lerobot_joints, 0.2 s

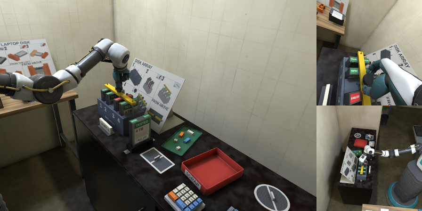R joints 58 25 55 38 -84 -37, 645 -405 199, 0 0 -100, 90 43 0, 38, tips 16 22 124, 24 75 125, 5 74 125, -10 40 62, -22 40 56. Torso joints 381. Base. Camera -205 -880 638, 84 26 -48, 32 -94 6
{"j1.pos": 57.6, "j2.pos": 24.7, "j3.pos": 54.9, "j4.pos": 37.7, "j5.pos": -83.7, "j6.pos": -37.1, "grip.pos": 39, "thumb_x.pos": 15.7, "thumb_y.pos": 22.1, "thumb_z.pos": 123.9, "index_x.pos": 23.9, "index_y.pos": 75.4, "index_z.pos": 125.4, "middle_x.pos": 5.4, "middle_y.pos": 74.2, "middle_z.pos": 124.7, "ring_x.pos": -9.6, "ring_y.pos": 39.7, "ring_z.pos": 62.3, "little_x.pos": -21.6, "little_y.pos": 40.2, "little_z.pos": 55.8, "t1.pos": 380.5, "forward.pos": 0.0, "left.pos": 0.0, "turn_left.pos": 0.0}

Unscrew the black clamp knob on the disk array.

{"j1.pos": 54.1, "j2.pos": 23.4, "j3.pos": 61.0, "j4.pos": 30.8, "j5.pos": -82.2, "j6.pos": -23.8, "grip.pos": 42, "thumb_x.pos": 14.7, "thumb_y.pos": 19.1, "thumb_z.pos": 123.9, "index_x.pos": 23.9, "index_y.pos": 74.9, "index_z.pos": 125.4, "middle_x.pos": 6.4, "middle_y.pos": 74.8, "middle_z.pos": 124.8, "ring_x.pos": -9.7, "ring_y.pos": 39.8, "ring_z.pos": 63.9, "little_x.pos": -20.6, "little_y.pos": 39.2, "little_z.pos": 58.8, "t1.pos": 380.5, "forward.pos": 0.0, "left.pos": -0.1, "turn_left.pos": 0.0}
